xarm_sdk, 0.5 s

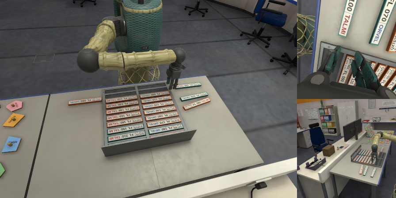R 556 106 77, 0 0 -100, 100 -4 0, 41. Base. Camera 1237 -272 817, -61 20 -77, 25 97 5
arm.set_servo_cartesian([555.9, 105.7, 76.7, -179.8, 0.1, 88.0])
arm.set_gripper_position(315)
base.move(0.0, 0.0, 0.0)

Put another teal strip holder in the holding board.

arm.set_servo_cartesian([535.5, 233.7, 65.5, -180.0, -0.3, 87.5])
base.move(-0.2, 0.0, 0.0)
